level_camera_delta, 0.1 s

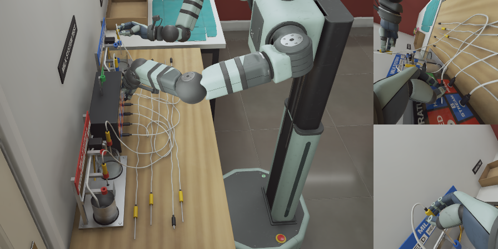R -261 786 1380, -87 3 -49, -49 0 87, 8, tips 13 29 105, 20 49 106, 5 49 105, -8 36 46. L -220 938 1164, -33 94 -3, 11 1 -99, 0, tips 21 -35 102, 13 -51 106, 6 -37 53, -9 -31 50. Base. Camera 1039, 1 68 73, 100 -1 0

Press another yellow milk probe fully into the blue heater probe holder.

R500500500500500500492t502517494i498491496m500492496r500500500 L499501501500500500500t494489495i501510497m500500500r500500500 B500500500
